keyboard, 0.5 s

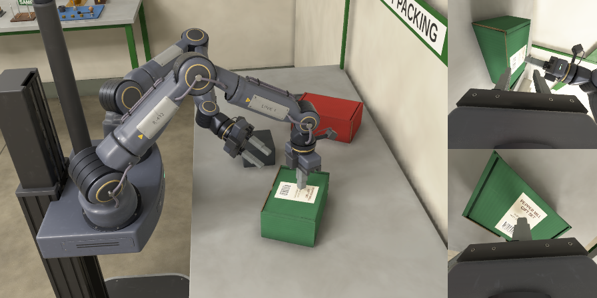R 172 861 1070, 0 100 0, 44 0 -90, 0. L 69 828 1161, 73 39 -56, 38 -91 -15, 47. Base. Camera 986, -3 56 83, 100 6 0

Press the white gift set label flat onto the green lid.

R> a7 f20 w3 L> a4 r9 w9 i2 j4 z13
